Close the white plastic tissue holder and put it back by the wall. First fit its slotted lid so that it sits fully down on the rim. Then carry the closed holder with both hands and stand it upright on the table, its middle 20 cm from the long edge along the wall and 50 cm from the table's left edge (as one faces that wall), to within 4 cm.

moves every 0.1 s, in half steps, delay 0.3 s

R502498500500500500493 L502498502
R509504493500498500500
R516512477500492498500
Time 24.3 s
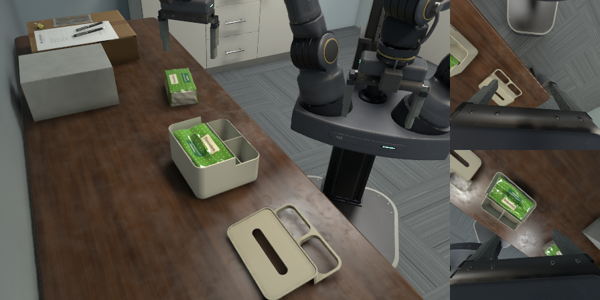C539 R477595459500600500405500533110e533536515 L573605405500600500595500467110e641539444

R528524456500486496500 L504500500
R540536435501480494493
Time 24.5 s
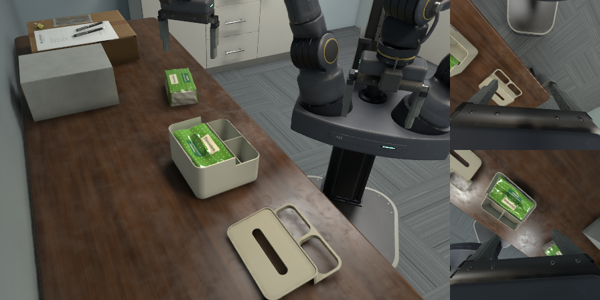C539 R477596458500600500405500532110e533536514 L573605405500600500595500467110e641539444

R545542422501476492500
R548544418501476492493
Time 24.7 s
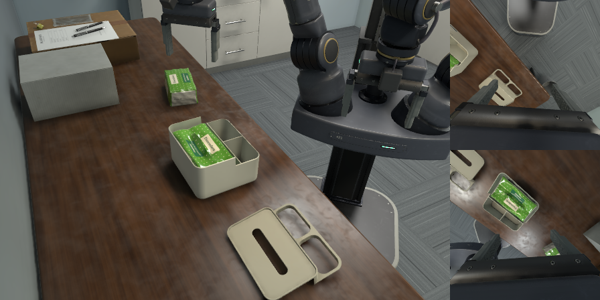C539 R480598454502600500404502527103e531537512 L573605405500600500595500467110e641539444

R550546416499476492500
R552546415499474492493
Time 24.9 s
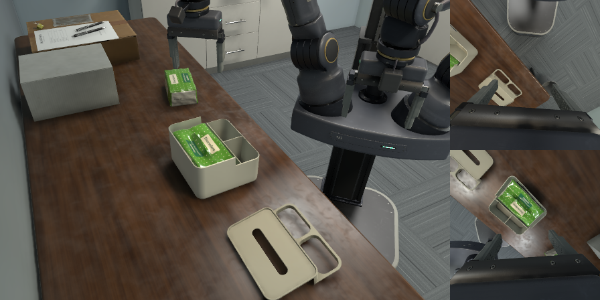C539 R485603445505600501402504518096e528538508 L573605404500600500595500467110e641539444

R552548415499472492500
R550546416499474492493
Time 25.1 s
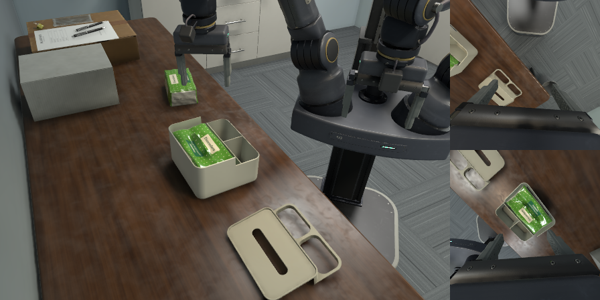C539 R490608436508600502401507510089e525540503 L573605404500600500595500467110e641539444

R550546416501474492500
R550546416501474494493
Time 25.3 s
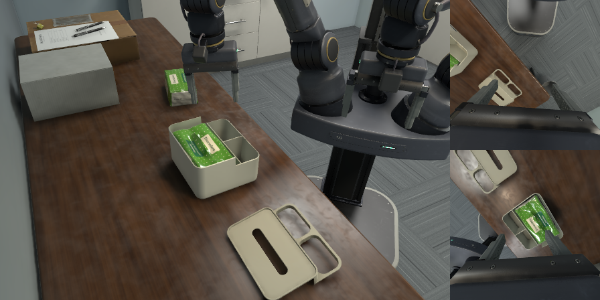C539 R495614427511599503401511499082e522543495 L573605404500600500595500467110e641539444

R552548415499474494500
R550548416499476492493
